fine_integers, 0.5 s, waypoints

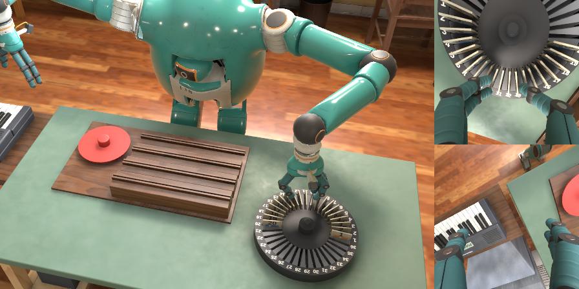R 272 -522 192, 0 0 -100, 48 88 0, 126, tips 0 -75 146, 12 74 147, -12 74 147. L 518 336 70, -1 7 -100, 20 -98 -7, 45, tips 0 30 144, 12 -32 146, -12 -32 146. Base. Camera 1322 217 1039, -70 -9 -71, -14 99 0
27217,-52183,19242,-7784,-30435,47,12610,0,-7490,14558,1151,7367,14673,-1152,7367,14673,51766,33630,7017,-30559,-3071,73,4481,0,2970,14394,1151,-3222,14616,-1151,-3221,14649,0,0,0

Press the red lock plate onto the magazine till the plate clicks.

27250,-52226,19213,-7783,-30432,41,12610,0,-7487,14560,1152,7360,14675,-1151,7360,14675,47165,14884,8373,-30829,-3067,109,5066,0,3469,14533,1151,-3251,14608,-1151,-3250,14641,-7,12,-2
